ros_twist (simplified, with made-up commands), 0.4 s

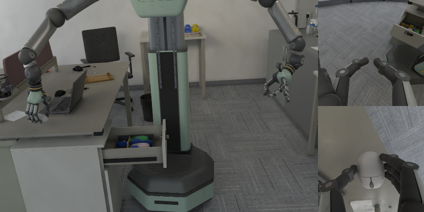R 402 -583 276, 0 -5 -100, 94 -33 1, 55, tips 0 -38 145, 23 26 146, 0 34 146, -23 36 147. L 209 536 327, 53 -63 -57, -77 -64 0, 10, tips 0 15 145, 23 -102 129, 0 -12 147, -23 -101 131. Base. Camera 1793 284 912, -91 -17 -38, -16 99 -6

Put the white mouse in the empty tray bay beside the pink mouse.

right_twist: {linear: {x: -0.040, y: 0.187, z: 0.039}, angular: {x: 0.14, y: -0.15, z: 0.20}}
right_gripper: {position: 0.040}
right_thumb: {thumb_x: 0.000, thumb_y: 0.000, thumb_z: 0.000}
right_index: {index_x: 0.000, index_y: 0.000, index_z: 0.000}
right_middle: {middle_x: 0.000, middle_y: 0.000, middle_z: 0.000}
right_ring: {ring_x: 0.000, ring_y: 0.000, ring_z: 0.000}
left_twist: {linear: {x: 0.000, y: 0.000, z: 0.000}, angular: {x: 0.00, y: 0.00, z: 0.00}}
left_gripper: {position: 0.010}
left_thumb: {thumb_x: 0.000, thumb_y: 0.000, thumb_z: 0.000}
left_index: {index_x: 0.000, index_y: 0.000, index_z: 0.000}
left_middle: {middle_x: 0.000, middle_y: 0.000, middle_z: 0.000}
left_ring: {ring_x: 0.000, ring_y: 0.000, ring_z: 0.000}
cmd_vel: {linear: {x: 0.000, y: 0.000}, angular: {z: 0.000}}
